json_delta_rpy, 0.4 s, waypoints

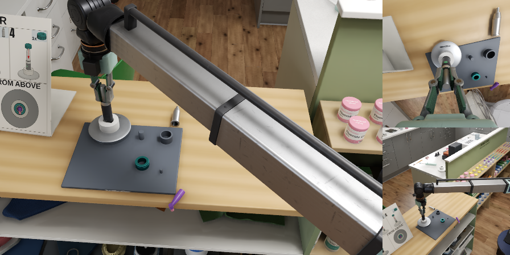R 790 -636 130, 1 1 -100, -98 18 0, 14. Camera 537 109 762, 4 -72 -70, -100 -7 2

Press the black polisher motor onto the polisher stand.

{"arm": {"position": {"x": 0.0, "y": -0.1, "z": -9.4}, "rotation": {"roll": -0.1, "pitch": -0.1, "yaw": -0.1}, "grip": 0.00}}
